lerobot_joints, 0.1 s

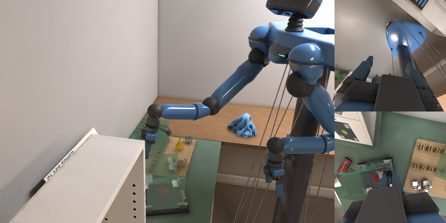R joints -19 46 56 -4 -91 18, 695 -15 222, 20 0 -98, 2 -100 0, 15. L joints 1 -50 143 0 -100 -1, 118 216 137, -12 0 -99, 0 -100 0, 94. Torso joints 806. Base. Camera 790 1391 1060, -13 -91 -40, -99 13 2
{"right_j1.pos": -19.4, "right_j2.pos": 45.7, "right_j3.pos": 56.0, "right_j4.pos": -3.9, "right_j5.pos": -90.6, "right_j6.pos": 18.1, "right_grip.pos": 16, "left_j1.pos": 0.9, "left_j2.pos": -50.2, "left_j3.pos": 143.3, "left_j4.pos": 0.0, "left_j5.pos": -99.8, "left_j6.pos": -0.7, "left_grip.pos": 100, "t1.pos": 805.5, "forward.pos": 0.0, "left.pos": 0.0, "turn_left.pos": 0.0}

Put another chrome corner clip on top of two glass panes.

{"right_j1.pos": -19.4, "right_j2.pos": 45.5, "right_j3.pos": 56.3, "right_j4.pos": -3.9, "right_j5.pos": -90.8, "right_j6.pos": 18.0, "right_grip.pos": 23, "left_j1.pos": 1.0, "left_j2.pos": -50.2, "left_j3.pos": 143.3, "left_j4.pos": 0.0, "left_j5.pos": -99.8, "left_j6.pos": -0.7, "left_grip.pos": 100, "t1.pos": 805.6, "forward.pos": -0.1, "left.pos": -0.1, "turn_left.pos": 0.0}
